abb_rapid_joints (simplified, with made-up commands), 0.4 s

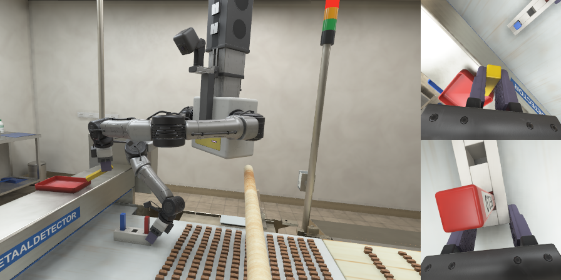R joints 66 -4 -126 90 -130 87 -21, 365 23 935, 35 -36 -87, -72 -70 0, 50. L joints 89 6 -95 78 103 -74 -121, 525 -98 1232, -13 -26 -96, 17 95 -28, 17. Torso joints 572. Base. Camera 734 884 1515, -59 -79 -16, -80 59 6
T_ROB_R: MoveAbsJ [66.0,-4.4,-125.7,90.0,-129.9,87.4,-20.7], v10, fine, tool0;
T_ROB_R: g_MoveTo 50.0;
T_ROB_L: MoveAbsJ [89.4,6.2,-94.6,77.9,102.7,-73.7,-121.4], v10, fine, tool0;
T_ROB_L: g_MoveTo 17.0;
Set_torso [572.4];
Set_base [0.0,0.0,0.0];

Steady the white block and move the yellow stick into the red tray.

T_ROB_R: g_MoveTo 40.3;
T_ROB_L: MoveAbsJ [90.7,-5.4,-98.5,62.0,88.8,-65.2,-140.2], v300, fine, tool0;
T_ROB_L: g_MoveTo 0.5;
